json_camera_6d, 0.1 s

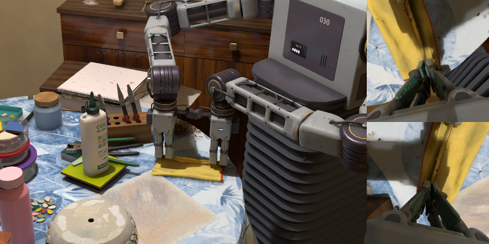R -55 85 1587, -3 86 50, -15 50 -86, 3. L 100 102 1568, -4 87 49, 13 -48 86, 2. Camera 1659, 3 -87 -50
{"right": {"position": [-0.055, 0.085, 1.587], "rotation": [0.989, 0.101, -0.110, -0.146, 0.495, -0.856], "gripper": 0.003}, "left": {"position": [0.100, 0.102, 1.568], "rotation": [-0.990, -0.100, 0.099, 0.135, -0.485, 0.864], "gripper": 0.002}}

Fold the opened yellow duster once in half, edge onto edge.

{"right": {"position": [-0.056, 0.085, 1.587], "rotation": [0.989, 0.103, -0.109, -0.146, 0.497, -0.856], "gripper": 0.005}, "left": {"position": [0.100, 0.102, 1.568], "rotation": [-0.990, -0.099, 0.099, 0.135, -0.485, 0.864], "gripper": 0.005}}
